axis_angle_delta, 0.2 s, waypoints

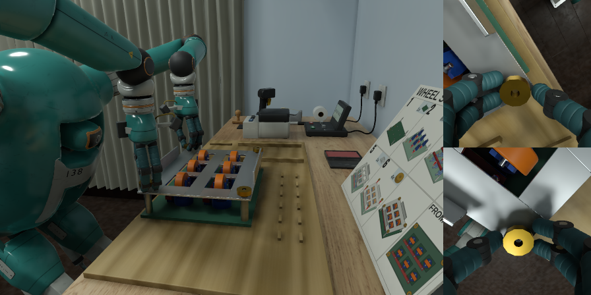R 394 -134 845, -1 0 -100, 66 -75 0, 27, tips 0 -22 145, 12 23 146, -12 22 147. L 391 145 845, 0 -1 -100, -80 60 -1, 28, tips 0 23 145, 12 -22 146, -12 -22 146. Base. Camera 680 -649 1083, -22 93 -29, 98 22 -4

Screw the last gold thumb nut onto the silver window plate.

right position: -0.1 0.0 0.0; rotation: 0.01 0.00 1.00 29.4; gripper: 2.9; thumb: 0.0 0.0 0.0; index: 0.0 0.1 0.0; middle: 0.0 0.1 0.0
left position: 0.0 -0.1 0.1; rotation: 0.00 0.00 1.00 29.4; gripper: 3.0; thumb: 0.0 0.1 0.0; index: 0.0 -0.2 0.0; middle: 0.0 -0.1 0.0
